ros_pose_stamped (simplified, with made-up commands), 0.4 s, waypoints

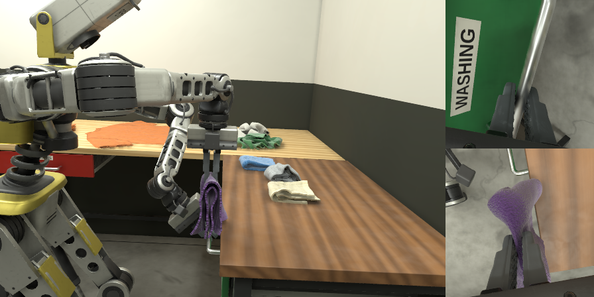R 450 -162 928, 0 0 -100, 100 0 0, 8. L 457 -2 701, 71 -1 -71, -71 1 -71, 12. Base. Camera 455 -966 1184, 2 97 -22, 100 -1 5
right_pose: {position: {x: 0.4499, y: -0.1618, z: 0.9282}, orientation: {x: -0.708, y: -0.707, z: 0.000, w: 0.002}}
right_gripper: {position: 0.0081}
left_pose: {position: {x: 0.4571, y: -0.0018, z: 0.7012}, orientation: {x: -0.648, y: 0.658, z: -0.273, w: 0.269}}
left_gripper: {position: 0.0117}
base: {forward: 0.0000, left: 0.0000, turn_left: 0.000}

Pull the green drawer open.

right_pose: {position: {x: 0.4489, y: -0.1615, z: 0.9291}, orientation: {x: -0.708, y: -0.707, z: 0.001, w: 0.002}}
right_gripper: {position: 0.0050}
left_pose: {position: {x: 0.4457, y: -0.0014, z: 0.7004}, orientation: {x: -0.647, y: 0.664, z: -0.268, w: 0.262}}
left_gripper: {position: 0.0000}
base: {forward: 0.0000, left: 0.0001, turn_left: 0.000}
